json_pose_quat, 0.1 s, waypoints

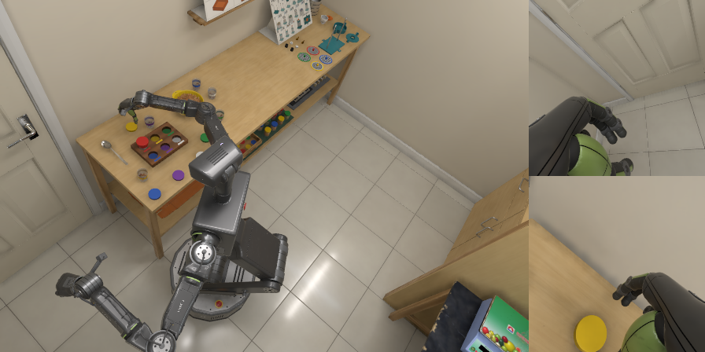R 606 -472 90, 0 1 -100, 91 -42 0, 74, tips 15 2 124, 24 92 125, 6 91 125, -10 40 66, -22 39 60. L 447 390 164, -1 0 -100, -100 9 1, 26, tips 15 -26 125, 24 -67 126, 6 -67 126, -10 -40 66, -21 -39 60. Base. Camera -46 639 1551, -5 -55 -83, -97 -18 18
{"right": {"position": [0.606, -0.472, 0.090], "rotation": [0.002, -0.842, -0.540, -0.001], "gripper": 0.074, "thumb": [0.015, 0.002, 0.124], "index": [0.024, 0.092, 0.125], "middle": [0.006, 0.091, 0.125], "ring": [-0.010, 0.040, 0.066], "little": [-0.022, 0.039, 0.060]}, "left": {"position": [0.447, 0.390, 0.164], "rotation": [0.003, 0.675, -0.738, -0.002], "gripper": 0.026, "thumb": [0.015, -0.026, 0.125], "index": [0.024, -0.067, 0.126], "middle": [0.006, -0.067, 0.126], "ring": [-0.010, -0.040, 0.066], "little": [-0.021, -0.039, 0.060]}, "base": [0.000, 0.000, 0.000]}

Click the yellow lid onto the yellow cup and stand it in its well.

{"right": {"position": [0.613, -0.479, 0.070], "rotation": [-0.001, -0.842, -0.540, -0.002], "gripper": 0.075, "thumb": [0.014, 0.002, 0.124], "index": [0.024, 0.091, 0.125], "middle": [0.006, 0.092, 0.125], "ring": [-0.010, 0.040, 0.065], "little": [-0.021, 0.039, 0.060]}, "left": {"position": [0.447, 0.391, 0.164], "rotation": [0.004, 0.675, -0.738, -0.002], "thumb": [0.015, -0.026, 0.124], "index": [0.024, -0.068, 0.126], "middle": [0.006, -0.068, 0.126], "ring": [-0.010, -0.041, 0.065], "little": [-0.021, -0.039, 0.059]}, "base": [0.000, -0.001, 0.000]}
